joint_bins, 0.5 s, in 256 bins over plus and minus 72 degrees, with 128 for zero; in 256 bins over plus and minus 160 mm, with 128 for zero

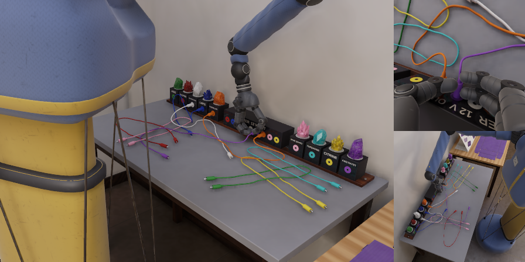R joints 79 35 -120 87 -75 -9 77, 668 -373 42, -20 -31 -93, 34 87 -36, 2, tips 0 -14 159, 15 9 160, -15 12 160. Torso joints 919. Base. Camera -837 -649 723, 86 30 -41, 34 -94 2

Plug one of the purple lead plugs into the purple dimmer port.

128 128 128 129 128 127 129 0 128 128 128 128 128 128 128 128 128 128 128 128 128
